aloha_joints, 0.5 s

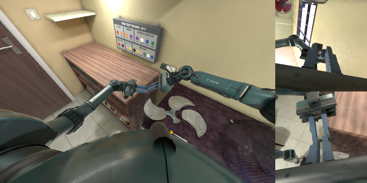R joints 74 31 -89 85 -64 45 -55, 501 20 988, 0 77 -64, 100 0 0, 8. L joints 31 22 -33 67 126 -71 -94, 501 42 969, 1 -100 1, 100 1 -1, 20. Torso joints 472. Base. Head 11 49. Camera 106 16 1397, 65 13 -75, 20 -98 0
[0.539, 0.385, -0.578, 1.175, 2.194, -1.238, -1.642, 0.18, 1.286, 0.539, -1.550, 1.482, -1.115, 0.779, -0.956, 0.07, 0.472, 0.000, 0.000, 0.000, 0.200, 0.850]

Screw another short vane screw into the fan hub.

[0.519, 0.465, -0.520, 1.180, 2.204, -1.306, -1.685, 0.21, 1.259, 0.580, -1.507, 1.454, -1.103, 0.875, -1.195, 0.05, 0.472, 0.000, 0.000, 0.000, 0.201, 0.847]
